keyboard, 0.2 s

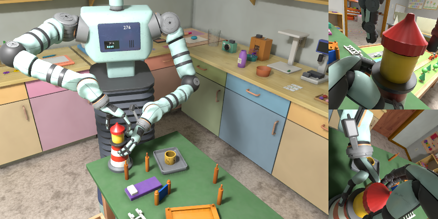R -173 592 888, -1 100 0, 98 1 -18, 63, tips 13 1 105, 18 77 105, 3 77 105. L -170 681 887, -80 57 -19, -23 0 97, 55, tips 14 -4 105, 19 -71 106, 3 -73 105. Base. Camera 1512, 0 49 87, 100 -1 0

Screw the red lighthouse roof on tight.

R> r1 q21 x1 thumb 0 1 0 L> x15 thumb 0 -1 -1
